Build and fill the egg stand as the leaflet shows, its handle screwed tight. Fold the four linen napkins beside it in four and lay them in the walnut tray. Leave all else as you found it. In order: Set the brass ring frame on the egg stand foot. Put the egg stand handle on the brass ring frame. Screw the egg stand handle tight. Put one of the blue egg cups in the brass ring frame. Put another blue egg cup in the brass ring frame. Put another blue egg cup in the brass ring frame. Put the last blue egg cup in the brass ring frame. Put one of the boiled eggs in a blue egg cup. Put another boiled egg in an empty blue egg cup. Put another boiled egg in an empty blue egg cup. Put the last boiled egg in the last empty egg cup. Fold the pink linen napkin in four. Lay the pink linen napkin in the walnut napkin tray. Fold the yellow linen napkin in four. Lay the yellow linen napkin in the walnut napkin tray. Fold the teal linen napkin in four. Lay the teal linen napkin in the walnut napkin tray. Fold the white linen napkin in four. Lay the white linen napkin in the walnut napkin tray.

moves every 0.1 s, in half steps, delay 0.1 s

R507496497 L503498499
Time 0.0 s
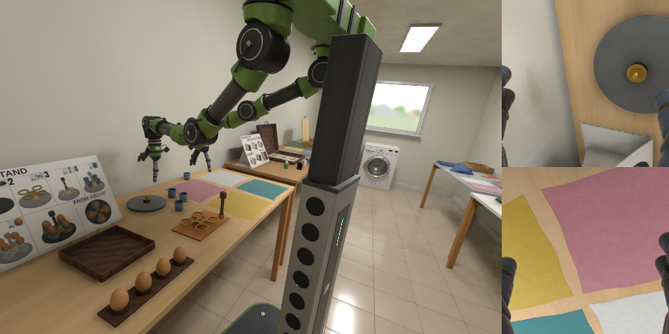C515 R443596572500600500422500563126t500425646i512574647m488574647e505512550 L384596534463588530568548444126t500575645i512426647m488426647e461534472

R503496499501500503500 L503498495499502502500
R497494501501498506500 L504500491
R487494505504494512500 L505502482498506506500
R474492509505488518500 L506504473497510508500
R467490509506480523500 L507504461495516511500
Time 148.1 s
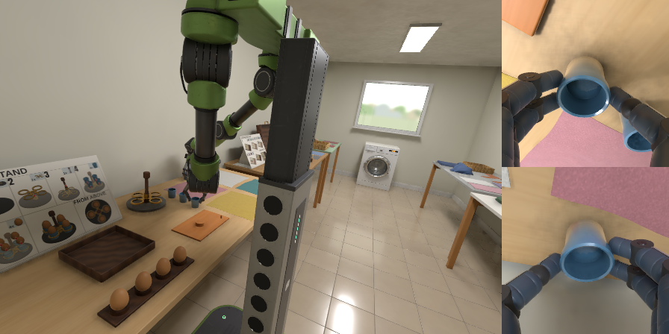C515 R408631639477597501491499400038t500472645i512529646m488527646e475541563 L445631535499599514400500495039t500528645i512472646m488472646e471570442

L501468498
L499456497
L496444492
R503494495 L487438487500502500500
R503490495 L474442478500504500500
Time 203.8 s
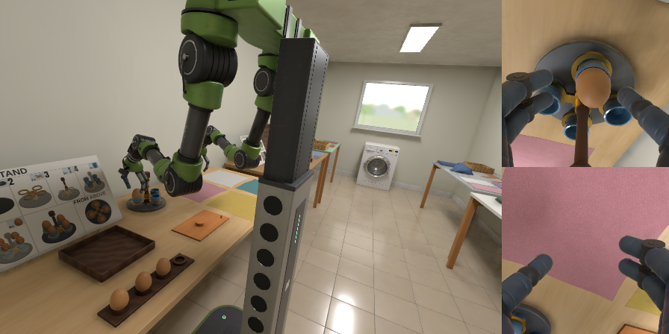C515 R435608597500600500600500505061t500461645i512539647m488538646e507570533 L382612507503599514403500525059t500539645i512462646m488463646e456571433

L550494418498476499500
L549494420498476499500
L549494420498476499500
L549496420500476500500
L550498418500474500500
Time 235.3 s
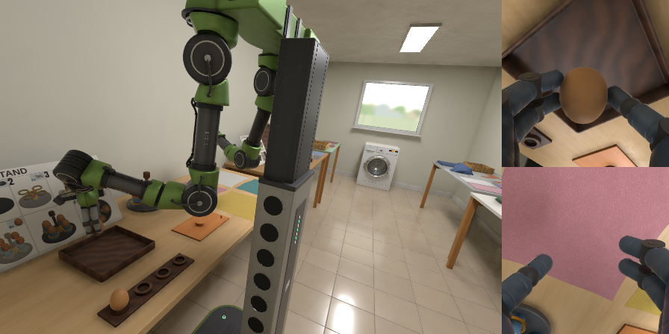C515 R435608597500600500600500505061t500461645i512539647m488538646e507570533 L389613423513599505457501590038t500527645i512472646m488473646e473574414

L494494580502518501500
L494494580502516501500
L492492579502516501500
L494490580502514501500
L494490580502512501500
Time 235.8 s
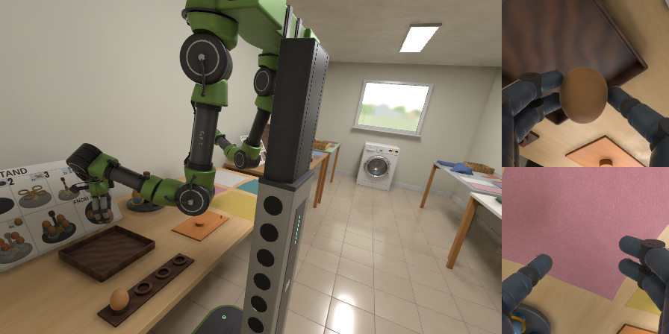C515 R435608597500600500600500505061t500461645i512539647m488538646e507570533 L387612440513599503470501595038t500527645i512472646m488473646e470574415

L497490580502510501500
L499488581502508501500
L501488580502508501500
L501486580502508501500
L501488580501510503500
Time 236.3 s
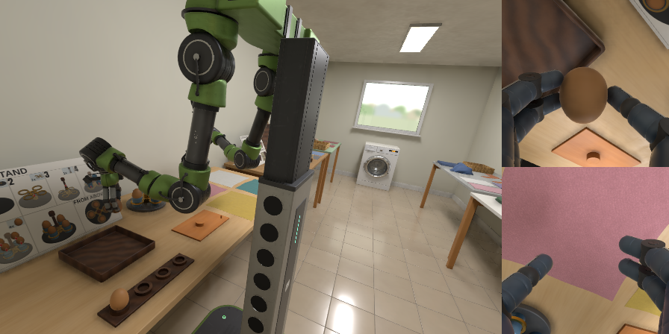C515 R435608597500600500600500505061t500461645i512539647m488538646e507570533 L386610457513599503477500597038t500527645i512472646m488473646e465574417

L501488580501510503500
L500488579501510503500
L500488579502508501500
L497488580502508501500
L494488580502510501500
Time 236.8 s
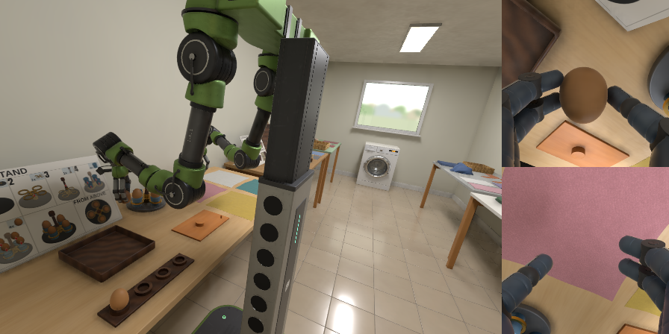C515 R435608597500600500600500505061t500461645i512539647m488538646e507570533 L386608475512599501484501599038t500527645i512472646m488473646e459573421

L488488579501510503500
L482490577502510501500
L476492575502508501500
L468494573
L463494569
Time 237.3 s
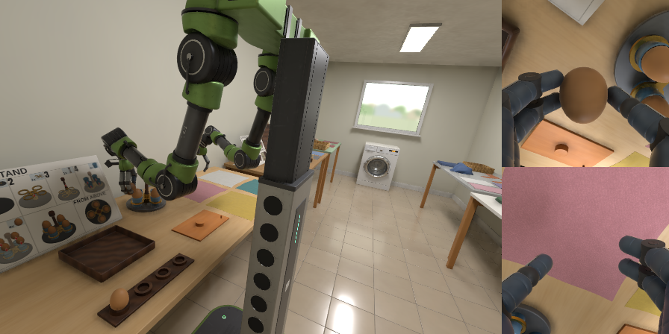C515 R435608597500600500600500505061t500461645i512539647m488538646e507570533 L384606492511599501491500600038t500527645i512472646m488473646e450570429

L457494567
L456494565
L457496567500502500500
L461498568500504500500
L468500573500510500500
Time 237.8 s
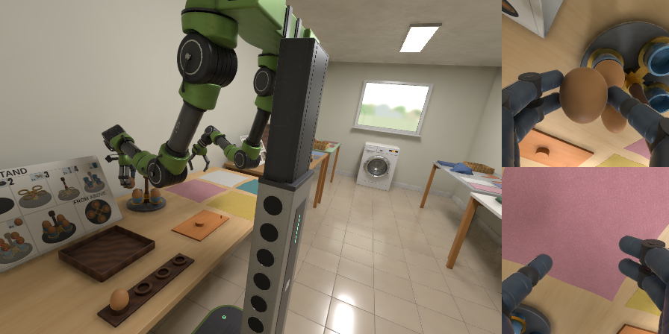C515 R435608597500600500600500505061t500461645i512539647m488538646e507570533 L375605507511599501492500600038t500527645i512472646m488473646e439564439

L479502575500514500500
L489506577501518498500
L497512575501520498500
L502522569502522497500
L505532561502520497500
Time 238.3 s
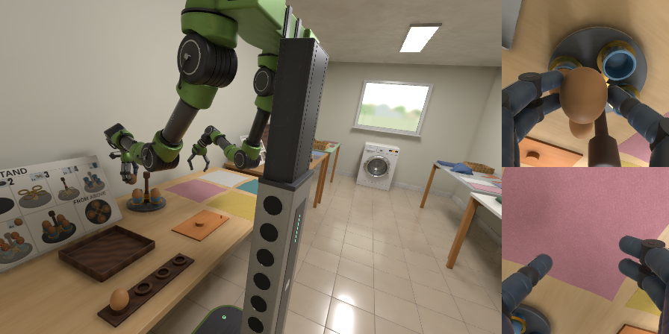C515 R435608597500600500600500505061t500461645i512539647m488538646e507570533 L370607523513599499502501600038t500527645i512472646m488473646e430555451

L508538546501518498500
L508540532503514499500
L508536517502510501500
L506530506
L504522501
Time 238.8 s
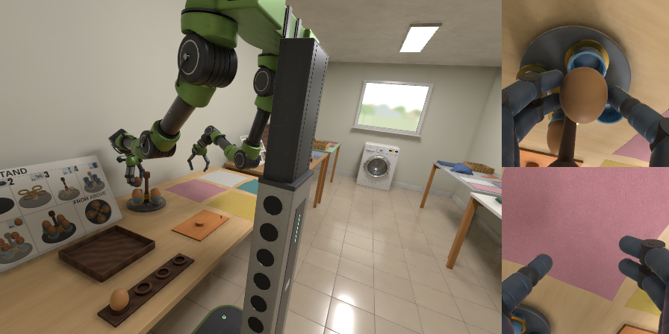C515 R435608597500600500600500505061t500461645i512539647m488538646e507570533 L371615533514599498515500599038t500527645i512472646m488473646e425547459

L501514498500502500500
L501506498
hold
hold
L502498497502500501500
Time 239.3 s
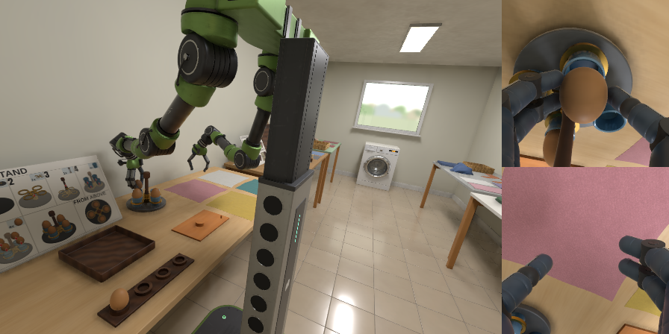C515 R435608597500600500600500505061t500461645i512539647m488538646e507570533 L372618534514599497516500599038t500527645i512472646m488473646e424545460

hold
hold
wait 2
L502500497
L502504497
L501508496
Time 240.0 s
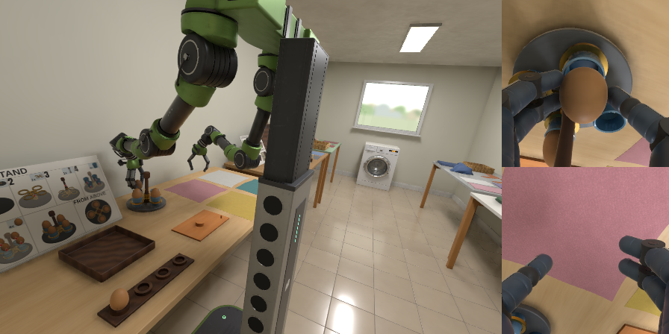C515 R435608597500600500600500505061t500461645i512539647m488538646e507570533 L372618534514599498516500599038t500527645i512472646m488473646e424546460

L501510496
L501512496
L502512497
L502510497
L502506497
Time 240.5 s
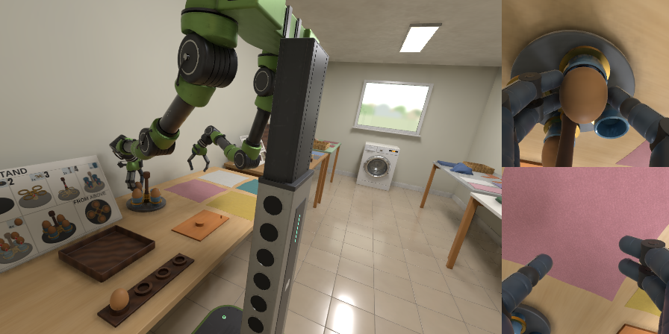C515 R435608597500600500600500505061t500461645i512539647m488538646e507570533 L372621533514599498516500599038t500527645i512472646m488473646e424545460

L502504497
hold
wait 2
Lt500497500i500503500m500502500
Lt500499500i500500501m500500501
Lt500501500i500498500m500498500
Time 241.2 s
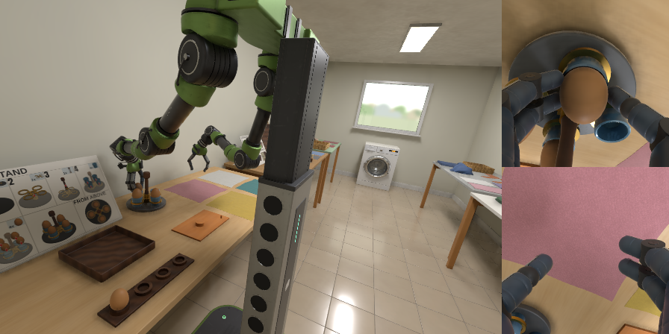C515 R435608597500600500600500505061t500461645i512539647m488538646e507570533 L372622533514599498516500599039t500528645i512471647m488472647e423545460

Lt500503500i500497500m500497500
Lt500504500i500496500m500496500
Lt500509500i500492500m500492500
Lt500509500m500492500
hold
Li500497500
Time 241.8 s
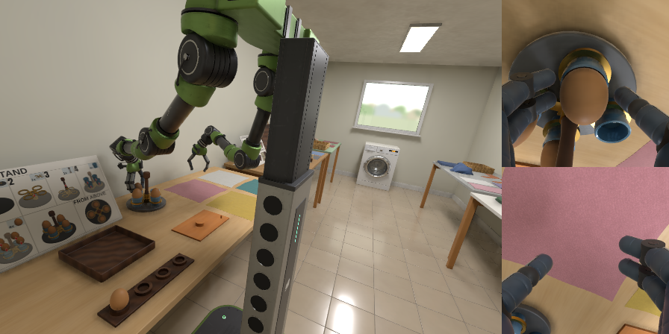C515 R435608597500600500600500505061t500461645i512539647m488538646e507570533 L372622533514599498516500599056t500537645i512464647m488464646e423545460

hold
L501498498
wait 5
L502496497
L503496495
hold
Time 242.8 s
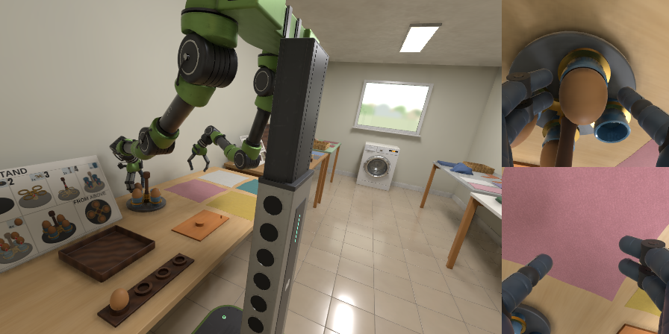C515 R435608597500600500600500505061t500461645i512539647m488538646e507570533 L372622533514599498516500599059t500539645i512462647m488463646e423545460

hold
hold
L501494498
L501488498
L501478498
L501470496
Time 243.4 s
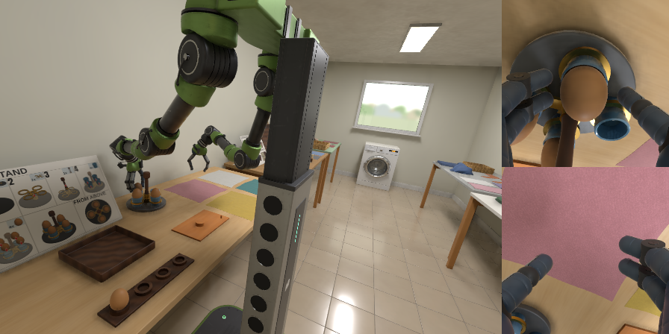C515 R435608597500600500600500505061t500461645i512539647m488538646e507570533 L372621533514599498516500599059t500539645i512462647m488463646e424545460

L498460492500498500500
L496450485500494500500
L490442472499490502500
L486440457501484503500
L489450437499476504500
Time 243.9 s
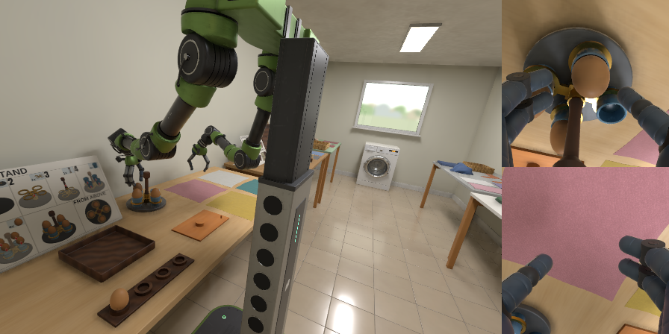C515 R435608597500600500600500505061t500461645i512539647m488538646e507570533 L370612531513599498513500599059t500539645i512462647m488463646e425548457

L495460422501470506500
L507474411499470504500
L518482409499472504500
L531490410498478503500
L541496414499484502500
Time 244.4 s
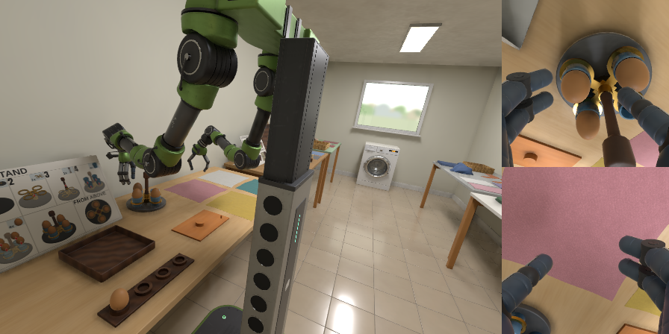C515 R435608597500600500600500505061t500461645i512539647m488538646e507570533 L370605514510600501492500600059t500539645i512462647m488463646e434559445

L549500417499490502500
L552502419
L552502419498496499500
L549504417498494499500
L541504414497492498500
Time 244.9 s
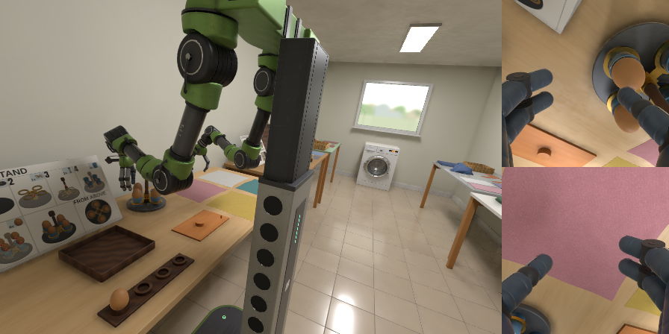C515 R435608597500600500600500505061t500461645i512539647m488538646e507570533 L380605497508600501486500599059t500539645i512462647m488463646e447568433

L533506411497490498500
L524506410495488497500
L517508407494488498500
L510510406494488498500
L508510406494488498500
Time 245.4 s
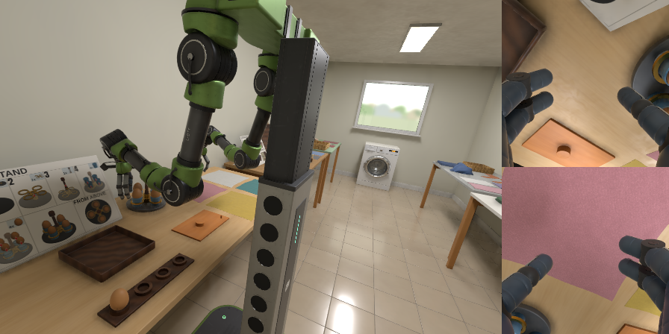C515 R435608597500600500600500505061t500461645i512539647m488538646e507570533 L386607478509600500478502597059t500539645i512462647m488463646e457572423

L506510405496488499500
L503510406496488499500
L503512406494488498500
L502510405494488498500
L503512406494488498500
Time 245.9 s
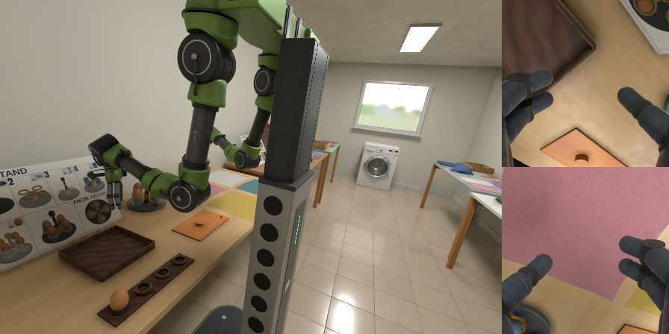C515 R435608597500600500600500505061t500461645i512539647m488538646e507570533 L386609458511599497469506595059t500539645i512462647m488463646e465574417

L503510406496488499500
L508510406494488498500
L510508406494488498500
L512508407494486498500
L515506406494484498500
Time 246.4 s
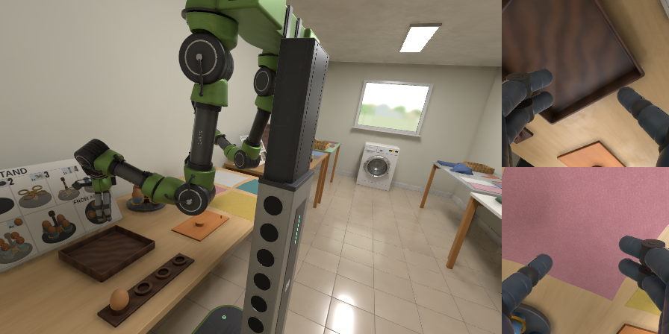C515 R435608597500600500600500505061t500461645i512539647m488538646e507570533 L387611438512599495461509592059t500539645i512462647m488463646e470574415

L517504407494482498500
L519504407495482497500
L519504407495482497500
L519504407495480497500
L519504407495480497500
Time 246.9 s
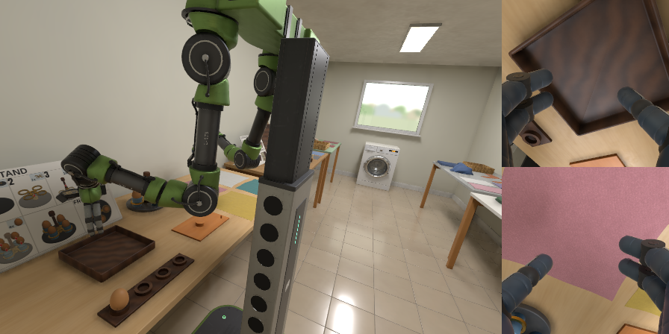C515 R435608597500600500600500505061t500461645i512539647m488538646e507570533 L390612419515599494450513585059t500539645i512462647m488463646e474574414

L522504406495480497500
L525502409495480497500
L531502410493480496500
L538504415493478496500
L546504418493476496500
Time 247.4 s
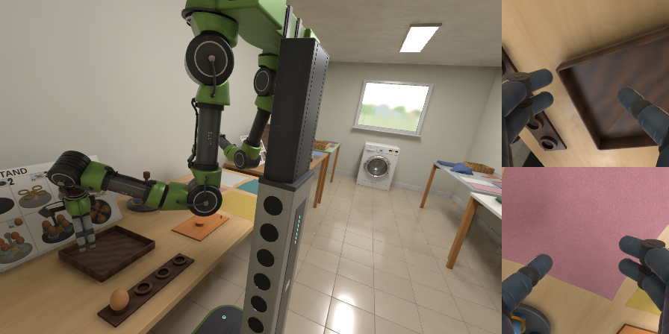C515 R435608597500600500600500505061t500461645i512539647m488538646e507570533 L395613399518598493438517576059t500539645i512462647m488463646e476574415

L557504425493476496500
L566504434493478496500
L574506444493482496500
L580506450495484497500
L582506454495486497500
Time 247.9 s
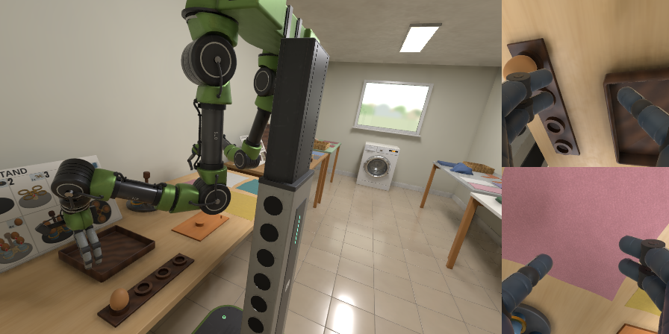C515 R435608597500600500600500505061t500461645i512539647m488538646e507570533 L407614385522597493427521565059t500539645i512462647m488463646e481574418

L583504455496486495500
L581506458496488495500
L576510462498488496500
L566514467498488496500
L558518471498488496500
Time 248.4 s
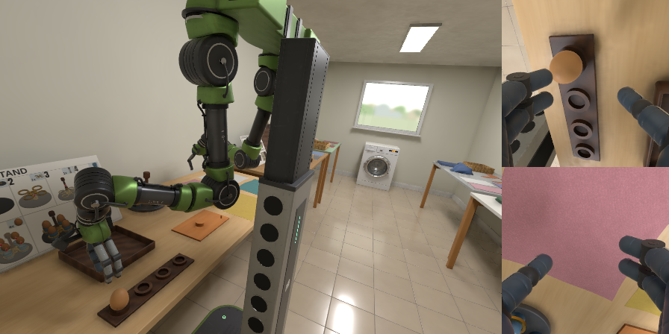C515 R435608597500600500600500505061t500461645i512539647m488538646e507570533 L424616375525597493421524557059t500539645i512462647m488463646e486572426

L543520479
L533522486498494499500
L520520492498496499500
L512516496
hold
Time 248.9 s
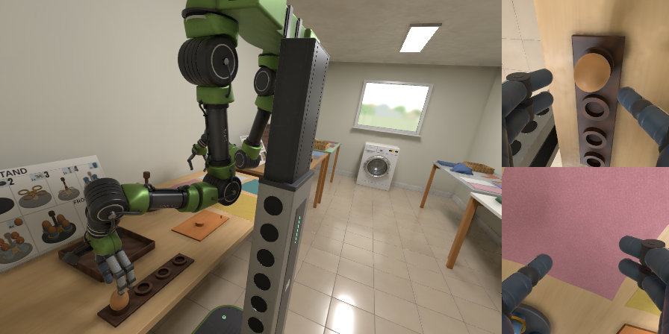C515 R435608597500600500600500505061t500461645i512539647m488538646e507570533 L431620372526596494419526552059t500539645i512462647m488463646e487572430

hold
hold
L501500498
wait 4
L500502500
hold
hold
hold
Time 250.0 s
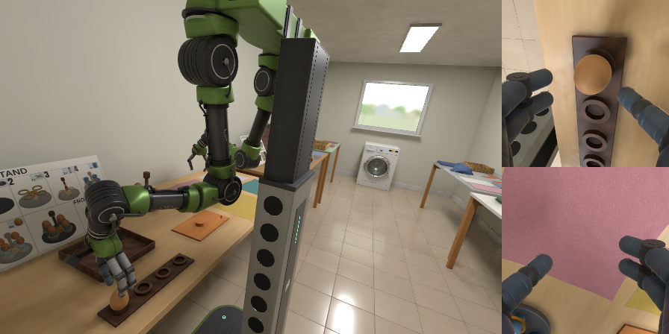C515 R435608597500600500600500505061t500461645i512539647m488538646e507570533 L432621372527596494419526552059t500539645i512462647m488463646e488571431

L503502499
L503504499
L503510499
L502516501
L502522501
L503526502
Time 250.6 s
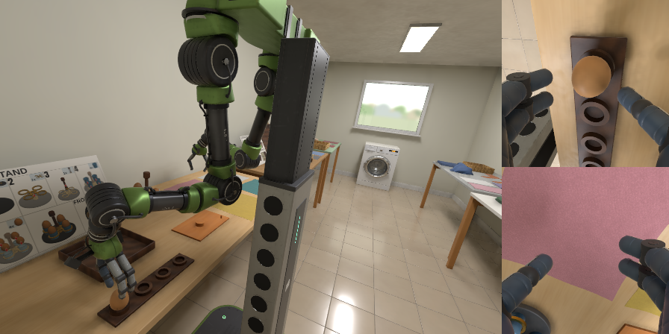C515 R435608597500600500600500505061t500461645i512539647m488538646e507570533 L432623372527596494418526552059t500539645i512462647m488463646e488571431

L503530499
L503530499
L503528499
L501522498
L501516498
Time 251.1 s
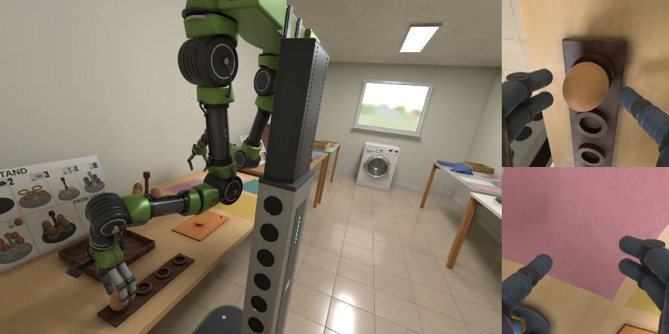C515 R435608597500600500600500505061t500461645i512539647m488538646e507570533 L432629372527596494419526552059t500539645i512462647m488463646e488571431

L501510498
L501506498
hold
hold
hold
Lt500496500i500504500m500504500
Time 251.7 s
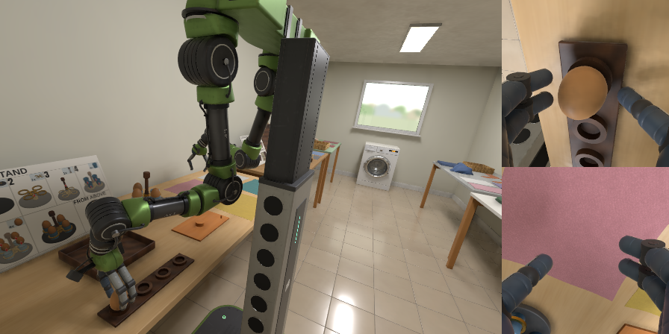C515 R435608597500600500600500505061t500461645i512539647m488538646e507570533 L432631372527596494418526552059t500539645i512462647m488463646e488571431

Lt500488500i500512500m500512500
Lt500488500i500512500
Lt500499500i500501500m500501500
Lt500496499i500504499m500503499
Lt500494498i500505498m500504499
Li500507499m500506500
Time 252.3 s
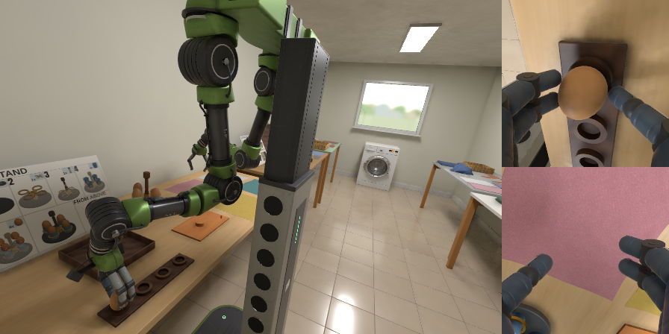C515 R435608597500600500600500505061t500461645i512539647m488538646e507570533 L432631372527596494419526552041t500529645i512471646m488471646e488571431

Lm500505500
hold
Lt500495499i500506499
Lm500504499
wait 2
L500496500
L500490500
L500480500
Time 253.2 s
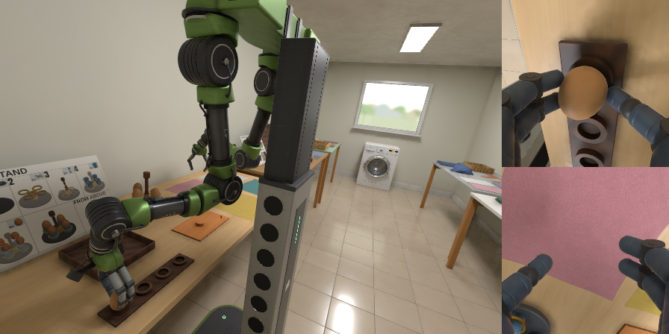C515 R435608597500600500600500505061t500461645i512539647m488538646e507570533 L432631372527596494419526552037t500527644i512473646m488474646e488571431

L497472501
L488466507
L475462512500502500500
L458464520500504500500
L444468525500506500500
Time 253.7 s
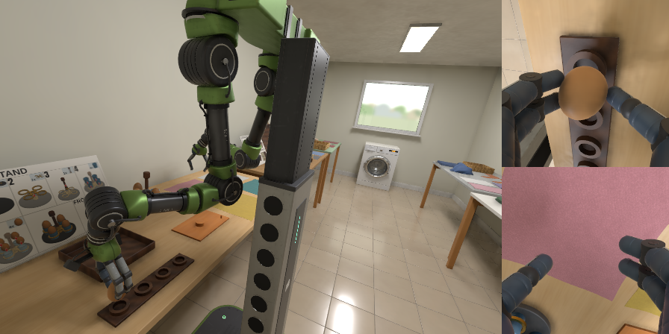C515 R435608597500600500600500505061t500461645i512539647m488538646e507570533 L429625374527596493419526552037t500528644i512473646m488474646e489571430

L431476531500508500500
L424482538502510501500
L422488544502516501500
L425490551502522501500
L432492558502528501500
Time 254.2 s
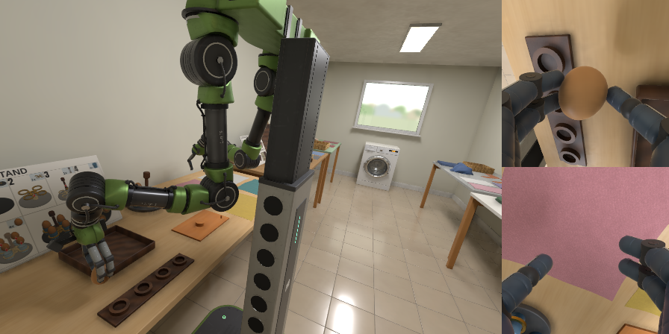C515 R435608597500600500600500505061t500461645i512539647m488538646e507570533 L414621382526596491423527558037t500528645i512473646m488474646e486573423

L438494567502532501500
L445494574502534501500
L452494579502534501500
L458494580502532501500
L463496584502532501500
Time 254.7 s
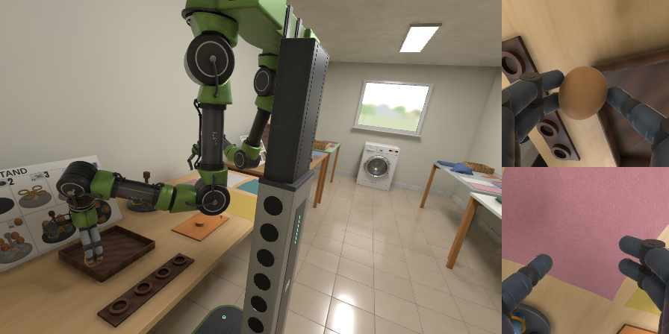C515 R435608597500600500600500505061t500461645i512539647m488538646e507570533 L401619397524596485439527575037t500528645i512473646m488474646e481574417

L471496586502534501500
L476496590502534501500
L485496591502536501500
L493496592502536501500
L501496592502534501500
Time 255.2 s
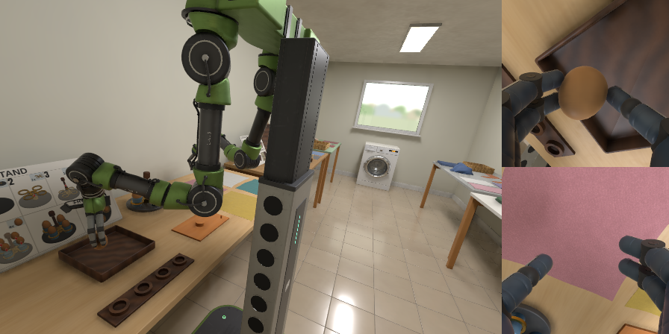C515 R435608597500600500600500505061t500461645i512539647m488538646e507570533 L396619415519596480460527588037t500528645i512473646m488474646e478574415

L505496593502532501500
L508498592503530499500
L511498592501530498500
L513498591501530498500
L516498590500528500500
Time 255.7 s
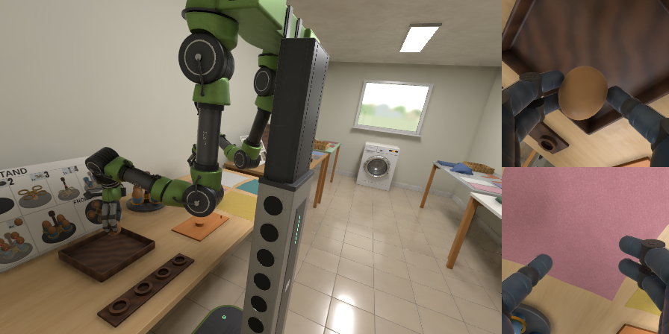C515 R435608597500600500600500505061t500461645i512539647m488538646e507570533 L397619435514596476482527595037t500528645i512473646m488474646e476574414

L521498591502528501500
L521498591503528499500
L523496591503528499500
L523496591503528499500
L525498589503530499500
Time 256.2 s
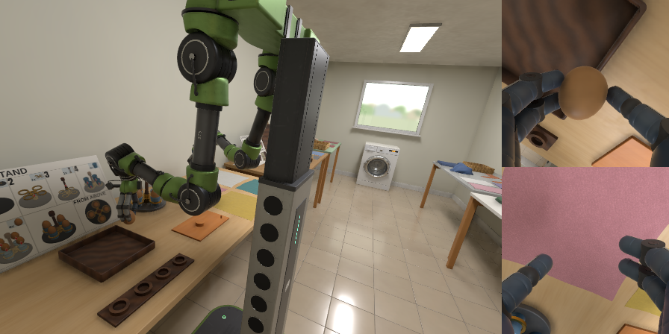C515 R435608597500600500600500505061t500461645i512539647m488538646e507570533 L401618455508596473502527596037t500528645i512473646m488474646e473574415

L526498590503530499500
L527498588502530501500
L530498588500530500500
L531498586500530500500
L533496587501528498500
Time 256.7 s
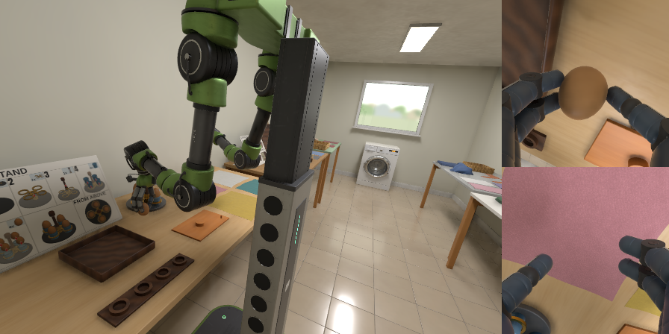C515 R435608597500600500600500505061t500461645i512539647m488538646e507570533 L407618474502596472523527594037t500528645i512473646m488474646e468574418

L534496586503528499500
L534496586503528499500
L534498586503530499500
L534498586501530498500
L534498586501530498500
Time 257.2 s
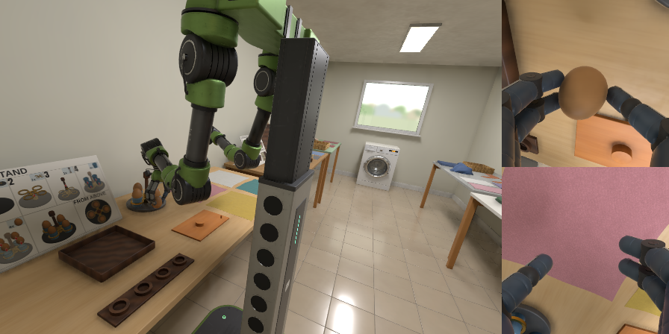C515 R435608597500600500600500505061t500461645i512539647m488538646e507570533 L414618492497596473543526587037t500528645i512473646m488474646e464573426

L533496587500530500500
L531496586502532501500t500495500i500505499m500505499
L527496588502534501500
L523496588503536499500
L516496590501536498500
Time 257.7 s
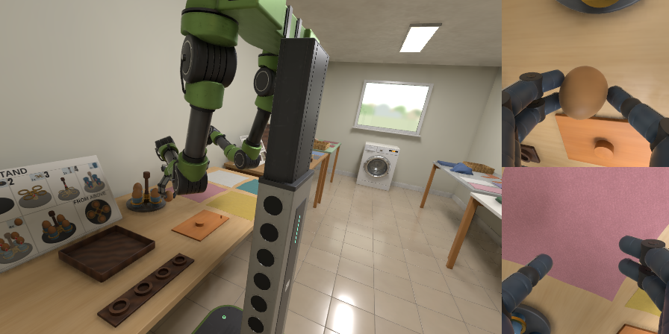C515 R435608597500600500600500505061t500461645i512539647m488538646e507570533 L420618511490596474562527574037t500528645i512473646m488474646e459570437

L509496590501536498500
L502496590501536498500
L493494589503538499500
L485494586503538499500
L475494580502540501500
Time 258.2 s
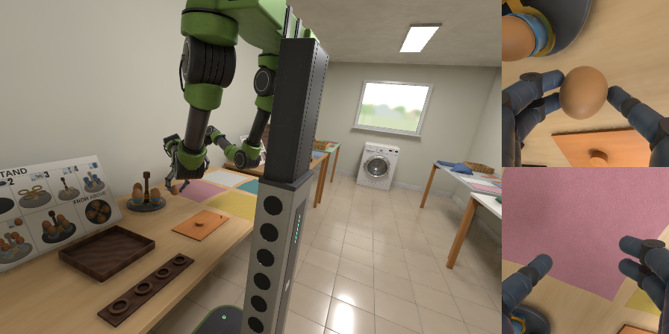C515 R435608597500600500600500505061t500461645i512539647m488538646e507570533 L421617531484596478579526555037t500528646i512473646m488474646e454563454

L466494571502542501500
L454492558502544501500
L444492544501544498500
L433492527501544498500
L428492514500544500500
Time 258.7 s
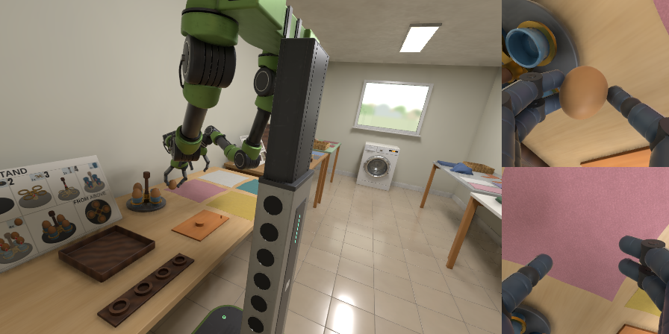C515 R435608597500600500600500505061t500461645i512539647m488538646e507570533 L412616545478596484593526528037t500528646i512473646m488474646e447551470

L427494501502542501500
L429494491502538501500
L437496479502532501500
L446498473500524500500
L460502470500518500500
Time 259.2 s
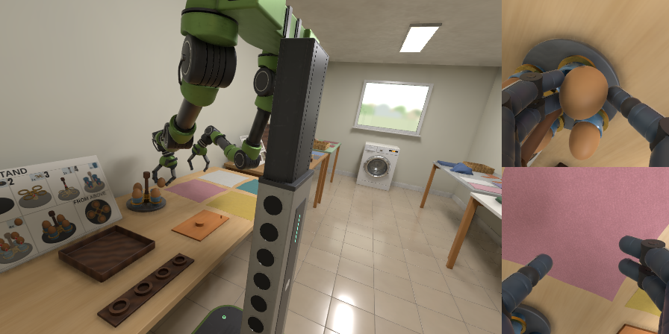C515 R435608597500600500600500505061t500461645i512539647m488538646e507570533 L397616545475596491597526501037t500528646i512473646m488474646e438541476

L471504471500512500500
L484506477
L493508486
hold
L501502496
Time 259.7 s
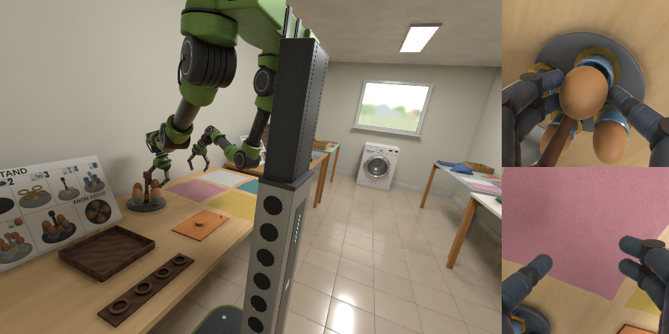C515 R435608597500600500600500505061t500461645i512539647m488538646e507570533 L392618541474596493597525494037t500528646i512473646m488474646e435541475

hold
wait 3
L502496494
hold
hold
hold
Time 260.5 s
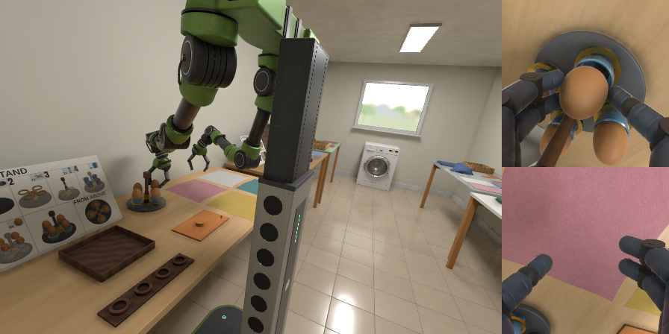C515 R435608597500600500600500505061t500461645i512539647m488538646e507570533 L391618541474596493597526494037t500528646i512473646m488474646e435541474

hold
L502500497
L502504497
L502506497
L502510497
L502510497
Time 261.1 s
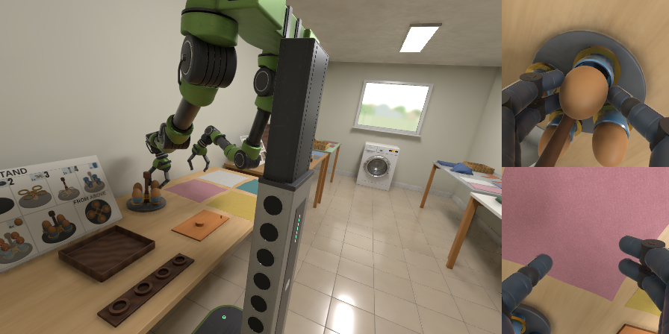C515 R435608597500600500600500505061t500461645i512539647m488538646e507570533 L391619541474596493597526494037t500528646i512473646m488474646e435541474

L502512497
L501510496
L501506496
L501502496
hold
